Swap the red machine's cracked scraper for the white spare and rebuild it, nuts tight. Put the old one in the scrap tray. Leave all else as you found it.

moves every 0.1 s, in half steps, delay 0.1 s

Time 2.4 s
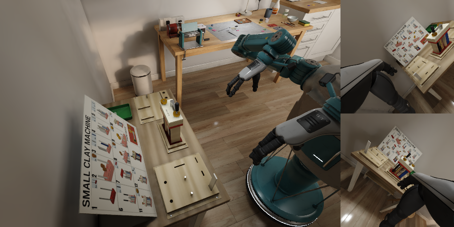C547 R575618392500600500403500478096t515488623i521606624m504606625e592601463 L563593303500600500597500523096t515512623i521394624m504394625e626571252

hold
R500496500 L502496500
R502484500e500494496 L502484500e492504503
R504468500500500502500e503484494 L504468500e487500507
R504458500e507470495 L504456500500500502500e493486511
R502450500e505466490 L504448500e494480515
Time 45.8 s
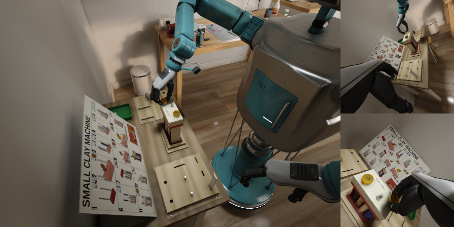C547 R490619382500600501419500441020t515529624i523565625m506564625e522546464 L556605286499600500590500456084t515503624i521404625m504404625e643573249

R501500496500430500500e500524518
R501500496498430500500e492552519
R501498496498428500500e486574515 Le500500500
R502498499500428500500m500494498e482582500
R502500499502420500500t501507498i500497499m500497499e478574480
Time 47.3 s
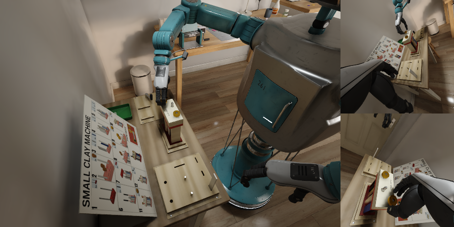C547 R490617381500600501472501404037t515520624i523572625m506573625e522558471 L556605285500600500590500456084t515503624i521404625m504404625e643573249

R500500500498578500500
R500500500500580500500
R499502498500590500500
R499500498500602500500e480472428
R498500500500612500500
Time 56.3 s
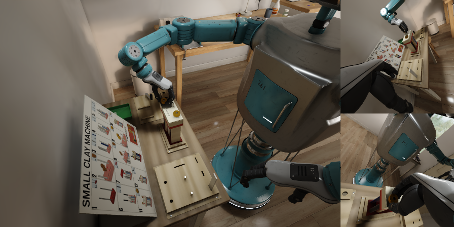C547 R490618381501600498596499472020t515529624i524564625m507563625e512570436 L556605285500600500590500456084t515503624i521404625m504404625e643572249

hold
hold
hold
R501496502501500502500
R502492500
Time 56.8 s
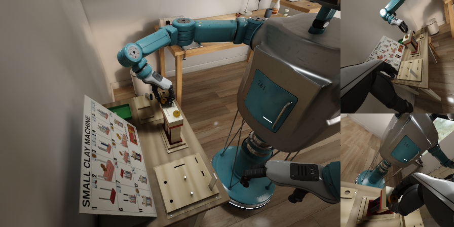C547 R490618381501600499597499475020t515528624i524564625m507563625e512570435 L556605285499600500590500456084t515503624i521404625m504404625e643572249

R500488500
R500486500
R502488500e500486500
R502490500
R500492502
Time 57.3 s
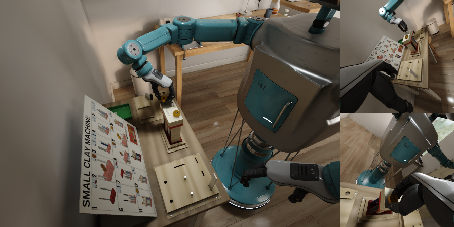C547 R490616381500600500597500475020t515529624i524565625m507563625e512568435 L556605285499600500590500456084t515503624i521404625m504404625e643572249

hold
hold
hold
R499482504
R497466514500506500500
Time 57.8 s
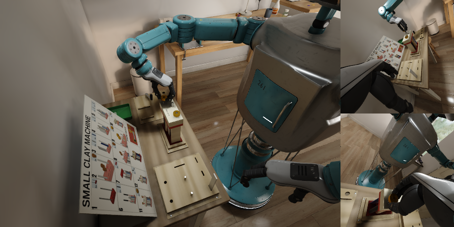C547 R490614381500600500597500475020t515529624i524565625m507563625e512567435 L556605285499600500590500456084t515503624i521404625m504404625e643572249

R490470533500532500500t500516496
R486486552500562500500
R484510560500576500500e516504615
R484532558500578500500e525510613
R486548552500578500500e533518606
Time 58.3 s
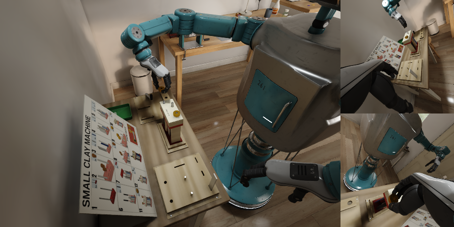C547 R487611393499600500576501435020t514529625i524565625m507563625e514566452 L556605286499600500590500456084t515503624i521404625m504404625e643572249

R487556548498578500500e537524597
R487560546498578500500e544520591
R487560546500578500500e547516581
R487560546500578500500e547512571
R487560546498580500500e547510562
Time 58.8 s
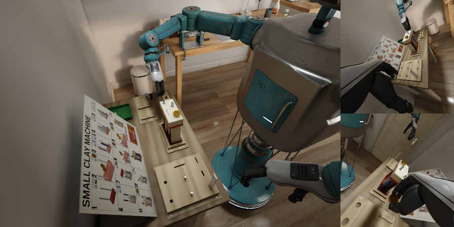C547 R483627406500600501513501401020t514529625i524565625m507563625e524571478 L556605285499600500590500456084t515503624i521404625m504404625e643572249

R487560546498580500500
R487560546500578500500
R485560546500578500500
R486560544500578500500
R489560538500574500500
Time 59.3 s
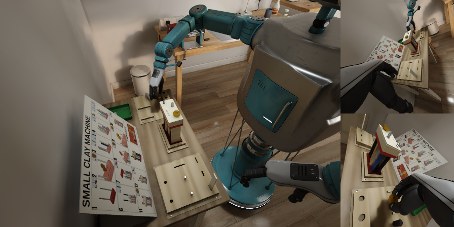C547 R480643418501600501444501417020t514529625i524565625m507563625e535574491 L556605285499600500590500456084t515503624i521404625m504404625e643572249

R491560531500566502500
R493556523500540502500
R495550513
R496546507500504500500
R498542501t502512497i499494498m499495498
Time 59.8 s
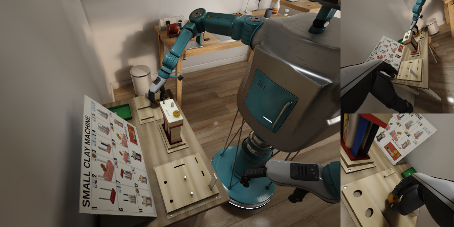C547 R478658424500600500417500444020t514529625i524565625m507563625e537578492 L556605285499600500590500456084t515503624i521404625m504404625e643572249

R500526500t501504499i500498499m500498499
Rt500499500i500501500m500501500
Rt500499500i500501500
Rt500498500i500502500m500502500
Rt500498500i500502500m500502500
